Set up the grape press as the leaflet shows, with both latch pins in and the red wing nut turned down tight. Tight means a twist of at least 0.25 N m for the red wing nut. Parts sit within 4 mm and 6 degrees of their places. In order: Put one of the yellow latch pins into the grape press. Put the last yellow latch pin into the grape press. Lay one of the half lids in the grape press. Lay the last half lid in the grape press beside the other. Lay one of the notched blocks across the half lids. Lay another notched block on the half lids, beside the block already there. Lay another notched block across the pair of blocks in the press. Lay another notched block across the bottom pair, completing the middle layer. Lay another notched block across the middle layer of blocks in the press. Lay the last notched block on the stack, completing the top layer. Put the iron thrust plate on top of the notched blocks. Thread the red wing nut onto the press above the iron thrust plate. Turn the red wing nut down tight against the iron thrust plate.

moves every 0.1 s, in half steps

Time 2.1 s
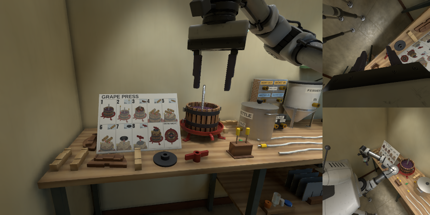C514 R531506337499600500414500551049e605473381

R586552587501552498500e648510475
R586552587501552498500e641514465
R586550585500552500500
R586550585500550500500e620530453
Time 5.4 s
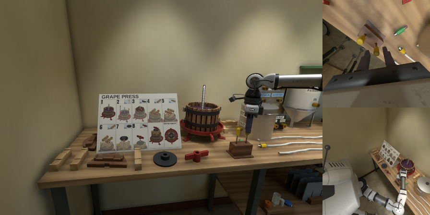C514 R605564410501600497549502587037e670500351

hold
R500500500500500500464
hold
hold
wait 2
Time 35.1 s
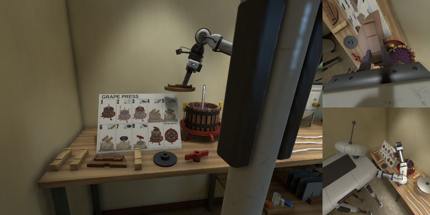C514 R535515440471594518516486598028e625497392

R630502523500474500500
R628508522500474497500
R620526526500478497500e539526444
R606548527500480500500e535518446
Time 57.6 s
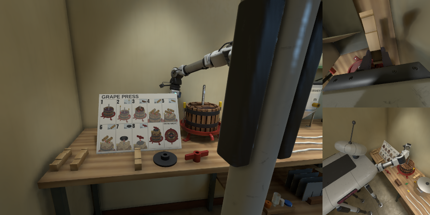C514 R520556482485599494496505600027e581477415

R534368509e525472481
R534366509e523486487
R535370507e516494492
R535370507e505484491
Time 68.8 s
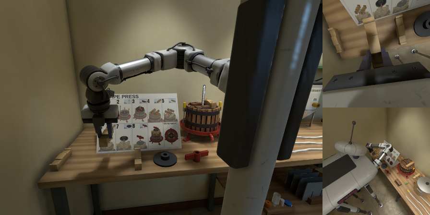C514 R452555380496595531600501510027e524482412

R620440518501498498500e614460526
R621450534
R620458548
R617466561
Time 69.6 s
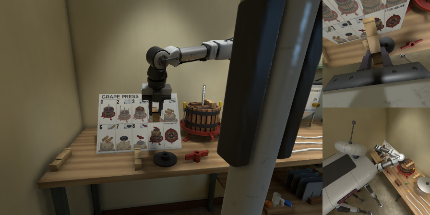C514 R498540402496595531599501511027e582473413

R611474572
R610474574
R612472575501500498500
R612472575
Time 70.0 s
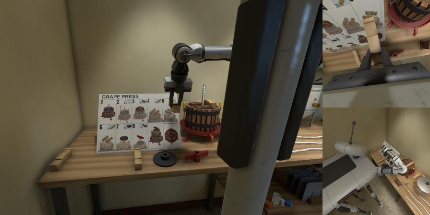C514 R521535416496595531599501511027e610478400

R612474575
R609476575
R606480578
R599488588501498498500
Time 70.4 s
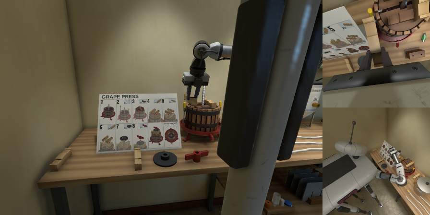C514 R543530432496595531599501511027e628483385

R589500598
R570516606
R548528604
R526530584
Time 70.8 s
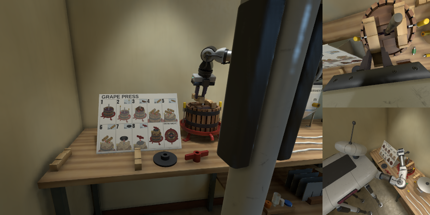C514 R556534452496595530599500512027e631489382

R508526557
R501514528
R497506510
R499500502
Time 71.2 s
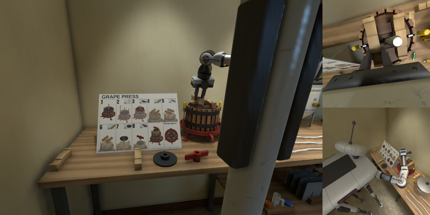C514 R556537458496595531599500512027e630491385

hold
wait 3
R498504499e500510503
R498510499499500502500
R500514500
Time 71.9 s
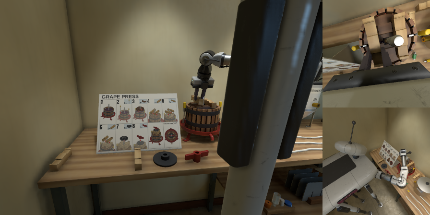C514 R556537457496595531599500512027e630492385

R500516500
R500516500
R500518500
R500518500
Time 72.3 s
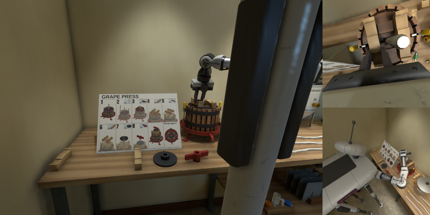C514 R556540457496595530599501512027e630494385

R500516500
hold
hold
hold
R500502500499500502511
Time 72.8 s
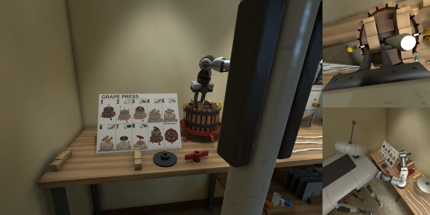C514 R556543457496595530599501512027e630495385

hold
hold
hold
hold
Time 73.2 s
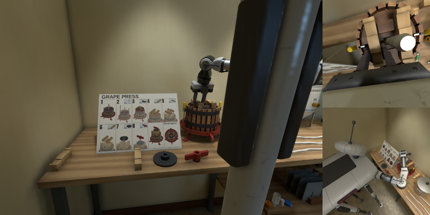C514 R556543457495595530599501512038e630495385

hold
R500488497
R500468490
R490450480500500500511
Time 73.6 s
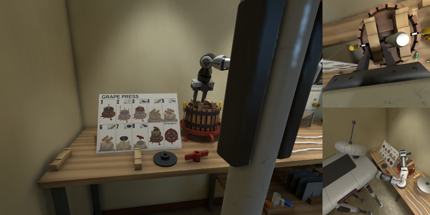C514 R556539456495595530599501512045e630494385

R471442469
R438452459
R404474450500500503500
R384500444499502504500
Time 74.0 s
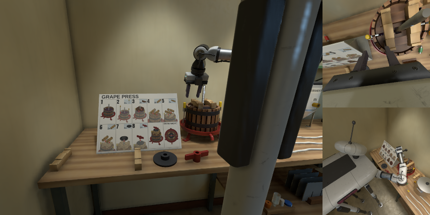C514 R545531449495595530599502512049e626487388

R376520444499502507500
R375534445499500507500
R377542446498500509500
R377544446498500509500
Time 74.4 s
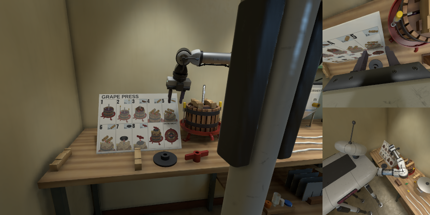C514 R517538437490595530599507511049e613486401

R378544448498500506500e407518567
R377542446499500507500e399520563
R376542448499500507500
R377542446498500509500
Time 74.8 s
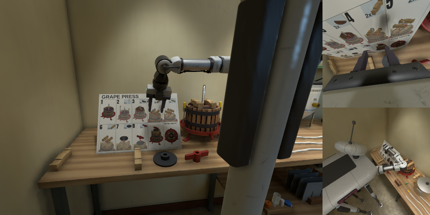C514 R492547426486595529599511510049e593489413

R378542448498500509500
R378542448499500507500
R378542448499500507500
R377542446499500507500
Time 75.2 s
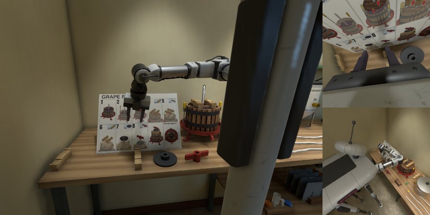C514 R468556416482594529598516510049e569494421

R377542446498500509500
R376542448499500507500
R378544448499502507500
R378542448501502508500
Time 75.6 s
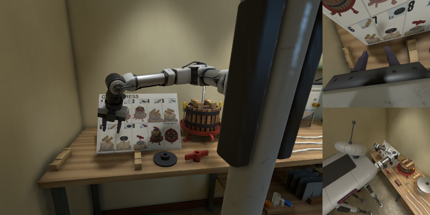C514 R443564405478593528597521509049e543500421

R378540448500500510500
R377536446500500510500
R376536444499500507500
R379532443499500507500
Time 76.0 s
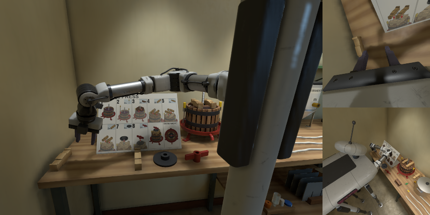C514 R418572394473592528596525509049e519507413

R384528444499500507500
R402522451499500507500
R427514463501500506500
R456506481
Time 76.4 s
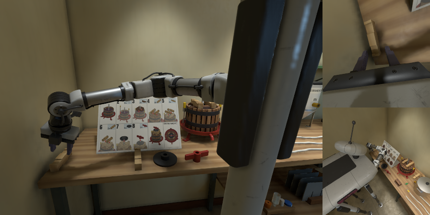C514 R400576385470591528595529509049e502511402

R481502492
hold
hold
hold
hold
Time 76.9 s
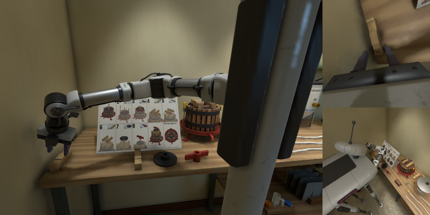C514 R399577384469591528595529509049e500511400

R497516508
R490532513
R488546516500498500500
R485548516
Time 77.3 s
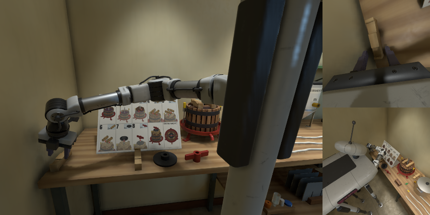C514 R397583387469591528595529509049e499514399

R486546514
R489536511
R493520505
hold
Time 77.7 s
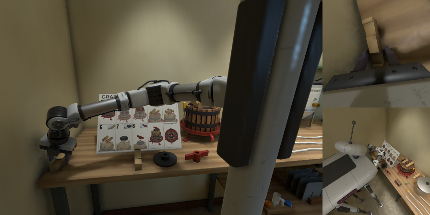C514 R395589389469591528595529510049e498518398

hold
hold
R499500502500500500460
R500500500500500500460
R500500500500500500460
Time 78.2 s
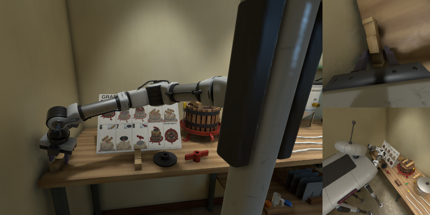C514 R395589388469591528595530510040e498518397

R500500500500500500460
R500500500500500500467
R500504500
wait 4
R500484500
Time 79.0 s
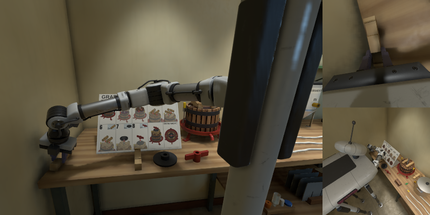C514 R395589389469591528595530510028e498518398

R504462501
R519440508500494500500
R543436513500486497500
R568428523501478496500
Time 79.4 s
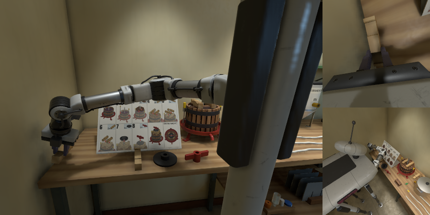C514 R399579390468591527595529514028e502513402

R587424528501472493500
R598420531501470493500
R602420532501468493500
R602418532502468494500
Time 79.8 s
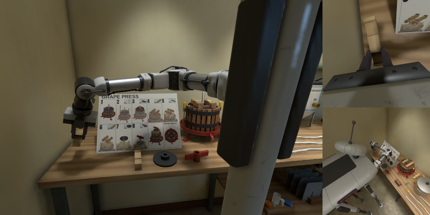C514 R417564396467592521591525532028e521504414

R601418534502468494500
R601418534502468494500
R601420534503468492500
R602420532503468492500
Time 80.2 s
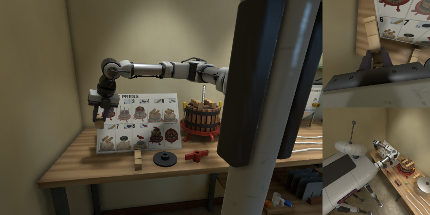C514 R438547402466593515583521552028e543495420

R602418532502468494500
R602420535504466495500
R605426534504466495500
R610434535505466494500
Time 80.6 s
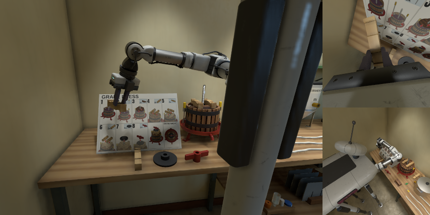C514 R456533408467594511571518568028e565489420

R614442536505466494500
R621456537504466495500
R626468538505466497500
R627480539505468497500
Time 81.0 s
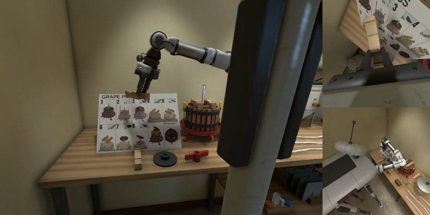C514 R482522416468594506551512585028e588490416

R627490539505468497500e603540459
R628498537505468497500e597548454
R630500539505468497500
R630500539505468497500
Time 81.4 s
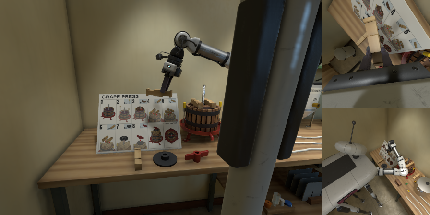C514 R508521423469595503532508595028e608499406

R630502539505468497500
R630502539506468499500e575530437
R629504540506468499500e573510430
R628506545506470499500
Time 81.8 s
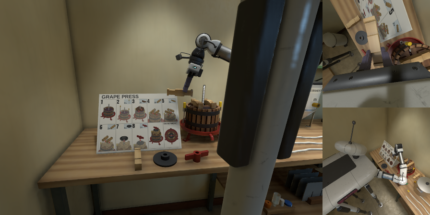C514 R530521429469595500513505599028e624504393

R623510548506472499500
R617520559504476498500
R609526568504480498500
R599534575503486500500
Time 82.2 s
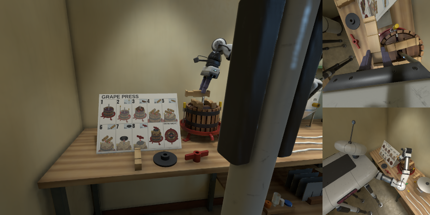C514 R555524440469595497494501600028e631509385

R584538574503492500500
R560534563
R538524545501498498500e510446490
R517512524e511444489
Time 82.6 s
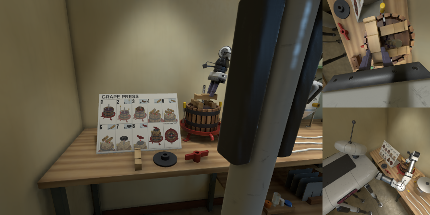C514 R570531454469595496488501599028e632508384

R508502509e508468493
hold
hold
hold
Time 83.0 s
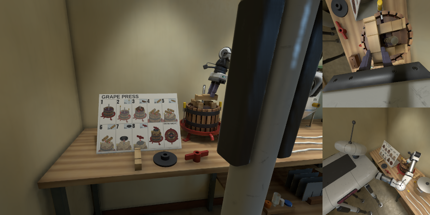C514 R572532455470595496488500599028e632504383

hold
hold
R498502499493498499500
R498506499487496497500e490476513
R499510502488496499500
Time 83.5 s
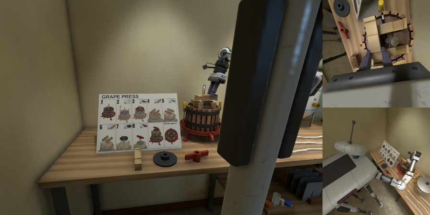C514 R571532455470595492487504599028e631502384

R500512500e496480505
R500516500497500500500e500494500
R500516500e500496500
R500518500
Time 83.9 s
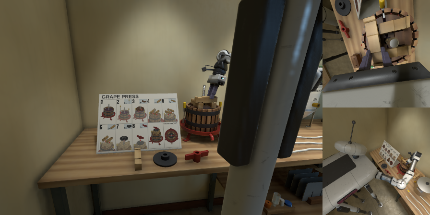C514 R571535455471595489486508599028e631500385

R500516500
R500508500
R500504500
hold
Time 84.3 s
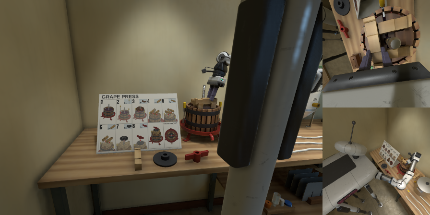C514 R571537455471595489486507599028e631501384

hold
R500500500
hold
hold
hold
R500500500500500500510
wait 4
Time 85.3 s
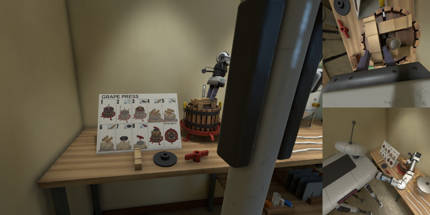C514 R571537455471595489486507599038e631501385

hold
R502494501
R506480502
R511464499
R514450488
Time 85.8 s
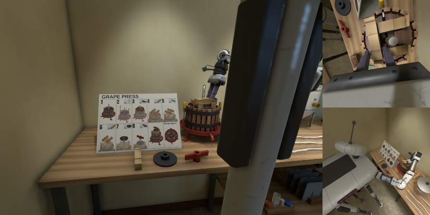C514 R572533455471595489486507599038e631499384

R519446469e516464470
R519444446e526448451
R519450436e530452439
R513460444
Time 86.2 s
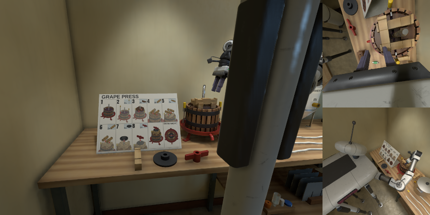C514 R576522446471595489486507599038e635490376

R508478463
R504490482
hold
R500500500
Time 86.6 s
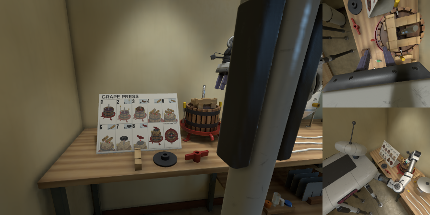C514 R577519441471595489486507599038e637489372

hold
hold
B500497499
B499492497
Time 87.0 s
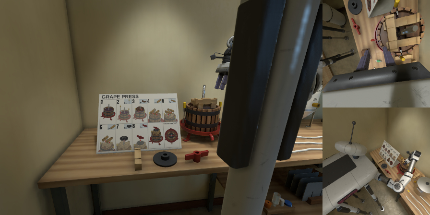C514 R577519441471595489486507599038e637489373

B499485495
B498478492
B497472490
B496466488
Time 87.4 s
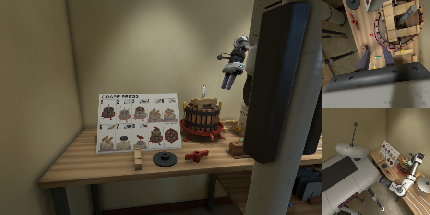C514 R589519442471595489488507599038e647489372

B496462486
B496459485
B496457484
B496456484
